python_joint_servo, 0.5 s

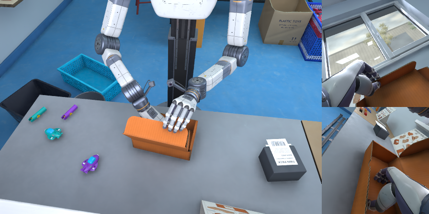R joints 18 22 -41 88 47 -55 -34, 479 -58 777, 1 0 -100, 45 89 1, 62, tips 17 8 124, 21 85 125, 4 85 125, -13 87 121, -27 89 109. L joints 10 8 -32 93 -89 -14 105, 618 5 994, 82 -35 -46, -46 7 -88, 0, tips 16 -39 124, 24 -51 125, 5 -51 125, -12 -51 122, -27 -52 109. Torso joints 798. Base. Camera 1093 57 1608, -67 -11 -74, -14 99 -1
right.servo_j([0.310, 0.381, -0.708, 1.532, 0.826, -0.968, -0.585])
right.gripper.move(0.062)
right.move_thumb(0.017, 0.008, 0.124)
right.move_index(0.021, 0.085, 0.125)
right.move_middle(0.004, 0.085, 0.125)
right.move_ring(-0.013, 0.087, 0.121)
right.move_little(-0.027, 0.089, 0.109)
left.servo_j([0.172, 0.133, -0.555, 1.619, -1.562, -0.237, 1.841])
left.gripper.move(0.000)
left.move_thumb(0.016, -0.039, 0.124)
left.move_index(0.024, -0.051, 0.125)
left.move_middle(0.005, -0.051, 0.125)
left.move_ring(-0.012, -0.051, 0.122)
left.move_little(-0.027, -0.052, 0.109)
torso.move(0.798)
base.move(0.000, 0.000, 0.000)

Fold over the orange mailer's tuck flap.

right.servo_j([0.308, 0.380, -0.710, 1.511, 0.835, -0.957, -0.602])
right.gripper.move(0.063)
right.move_thumb(0.015, 0.009, 0.124)
right.move_index(0.021, 0.086, 0.125)
right.move_middle(0.004, 0.086, 0.125)
right.move_ring(-0.012, 0.087, 0.121)
left.servo_j([0.373, 0.233, -0.893, 1.267, -2.044, -0.658, 2.552])
left.move_thumb(0.018, -0.068, 0.109)
left.move_index(0.019, -0.035, 0.117)
left.move_middle(0.005, -0.044, 0.121)
left.move_ring(-0.011, -0.044, 0.119)
left.move_little(-0.026, -0.050, 0.109)
